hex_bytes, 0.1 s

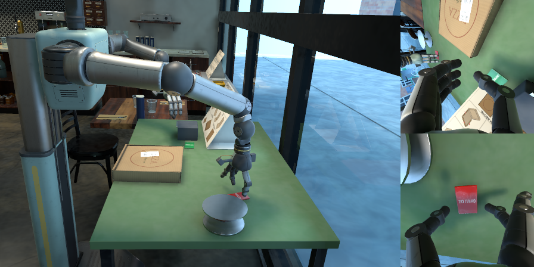R 172 614 1047, 0 100 -1, -37 1 93, 67, tips 0 -43 142, 23 95 135, 0 42 144, -23 95 135. L -105 475 1485, 22 75 -63, -24 66 71, 24, tips 0 22 145, 23 -20 146, 0 -20 147, -23 -20 147. Base. Camera 1459, 2 36 93, 100 -4 0

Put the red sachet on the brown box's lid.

7FE80386780080080076A800800800800800800800800800800800800800800800800800800CF2800800800800800800800800800800800800800800800
